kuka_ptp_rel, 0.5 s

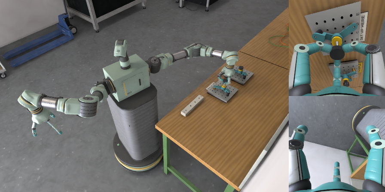R joints 122 20 60 99 13 126 -85, 164 -587 351, 0 0 -100, 0 100 0, 142, tips 0 -82 147, 71 41 147, -71 41 147. L joints 73 87 -66 72 -133 119 154, 348 683 120, -1 -1 -100, -86 -50 1, 27, tips 0 22 131, 18 -10 131, -19 -10 131. Torso joints 327. Base. Camera 1069 -431 1264, -62 32 -72, 54 84 -8

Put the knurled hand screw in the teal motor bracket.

L: PTP_REL {A1 -2.01, A2 0.04, A3 -0.57, A4 -0.09, A5 2.75, A6 -3.68, A7 1.95}
L: GRIP(12.5)
